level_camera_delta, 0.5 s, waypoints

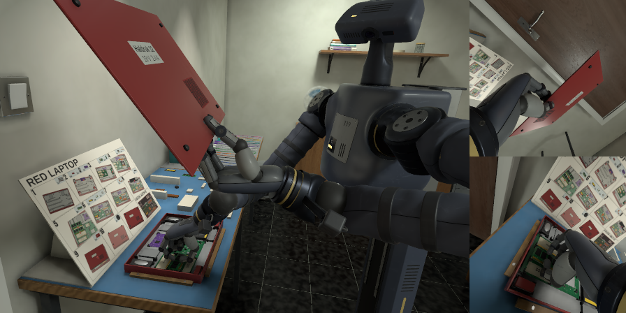R -133 506 667, -7 100 -2, -98 -6 17, 5, tips 18 33 106, 18 60 109, 6 45 62, -10 43 55, -22 41 51. L -36 79 400, -50 -86 9, 86 -50 6, 0, tips 15 -41 124, 21 -53 125, 6 -51 125, -12 -48 117, -28 -53 108. Base. Camera 522, 1 29 96, 100 -4 0

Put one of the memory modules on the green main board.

R501501500500500500517t499488502i499512499m500499506r500498506l501498505 L500499500500500500500t503462477i498521489m499512493r500502499 B500500500
